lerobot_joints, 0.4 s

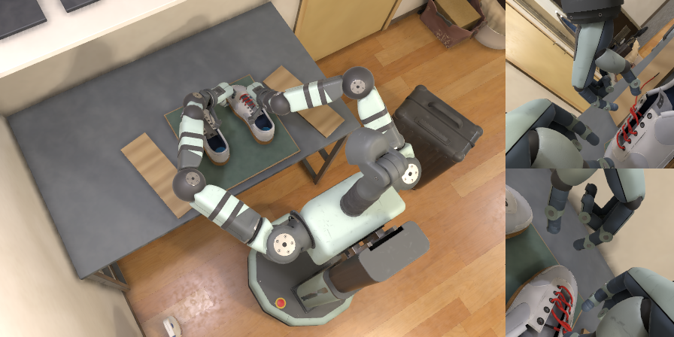R joints 125 0 56 92 61 8 -2, 563 -16 906, 8 -12 -99, 100 1 7, 17, tips 12 18 105, 12 58 105, 5 37 62, -8 34 55. L joints 106 33 68 75 24 -37 -95, 597 63 927, 5 -29 -95, -27 92 -30, 9, tips 13 -24 104, 13 -55 105, 5 -37 63, -8 -34 56. Torso joints 640. Base. Camera -35 455 2260, 26 -23 -94, -52 -85 6
{"right_j1.pos": 124.9, "right_j2.pos": -0.3, "right_j3.pos": 55.8, "right_j4.pos": 92.1, "right_j5.pos": 61.1, "right_j6.pos": 7.8, "right_j7.pos": -2.1, "right_grip.pos": 21, "right_thumb_x.pos": 12.4, "right_thumb_y.pos": 18.2, "right_thumb_z.pos": 104.6, "right_index_x.pos": 12.4, "right_index_y.pos": 58.1, "right_index_z.pos": 105.2, "right_middle_x.pos": 5.2, "right_middle_y.pos": 36.8, "right_middle_z.pos": 62.1, "right_ring_x.pos": -8.2, "right_ring_y.pos": 33.8, "right_ring_z.pos": 55.1, "left_j1.pos": 105.7, "left_j2.pos": 32.9, "left_j3.pos": 68.2, "left_j4.pos": 74.6, "left_j5.pos": 23.9, "left_j6.pos": -37.3, "left_j7.pos": -94.9, "left_grip.pos": 12, "left_thumb_x.pos": 12.7, "left_thumb_y.pos": -23.8, "left_thumb_z.pos": 104.4, "left_index_x.pos": 12.7, "left_index_y.pos": -54.8, "left_index_z.pos": 105.0, "left_middle_x.pos": 5.2, "left_middle_y.pos": -36.6, "left_middle_z.pos": 62.5, "left_ring_x.pos": -8.3, "left_ring_y.pos": -33.5, "left_ring_z.pos": 55.7, "t1.pos": 639.9, "forward.pos": 0.0, "left.pos": 0.0, "turn_left.pos": 0.0}

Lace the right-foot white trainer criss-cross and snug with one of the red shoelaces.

{"right_j1.pos": 123.8, "right_j2.pos": -1.5, "right_j3.pos": 55.0, "right_j4.pos": 91.4, "right_j5.pos": 61.3, "right_j6.pos": 8.4, "right_j7.pos": -1.8, "right_grip.pos": 11, "right_thumb_x.pos": 12.4, "right_thumb_y.pos": 23.2, "right_thumb_z.pos": 103.7, "right_index_x.pos": 12.5, "right_index_y.pos": 54.6, "right_index_z.pos": 105.2, "right_middle_x.pos": 5.2, "right_middle_y.pos": 36.9, "right_middle_z.pos": 61.4, "right_ring_x.pos": -8.2, "right_ring_y.pos": 33.8, "right_ring_z.pos": 55.2, "left_j1.pos": 105.7, "left_j2.pos": 32.9, "left_j3.pos": 68.2, "left_j4.pos": 74.6, "left_j5.pos": 23.9, "left_j6.pos": -37.3, "left_j7.pos": -94.9, "left_grip.pos": 12, "left_thumb_x.pos": 12.7, "left_thumb_y.pos": -23.3, "left_thumb_z.pos": 104.3, "left_index_x.pos": 12.7, "left_index_y.pos": -55.5, "left_index_z.pos": 105.2, "left_middle_x.pos": 5.1, "left_middle_y.pos": -37.1, "left_middle_z.pos": 62.1, "left_ring_x.pos": -8.4, "left_ring_y.pos": -33.8, "left_ring_z.pos": 55.3, "t1.pos": 639.9, "forward.pos": -0.1, "left.pos": 0.0, "turn_left.pos": 0.0}
